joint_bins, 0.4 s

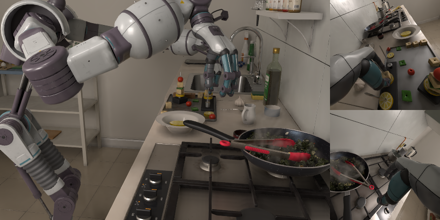R joints 75 74 -31 102 43 -115 80, 627 -655 269, -3 -2 -100, 25 -97 1, 76, tips 21 10 153, 30 106 155, 5 106 155. L joints 98 26 -77 69 109 -71 -44, 800 6 78, -17 -3 -98, -12 99 -1, 13, tips 22 -35 153, 23 -80 155, 9 -56 78. Torso joints 489. Base. Camera 355 -1470 480, 14 94 -32, 99 -15 0

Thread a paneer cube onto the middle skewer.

128 128 128 128 128 128 128 164 128 128 128 128 128 128 128 128 128 127 128 128 128 128 128 127 34 128 132 129 128 124 129 128 128 128 128 128 128 128
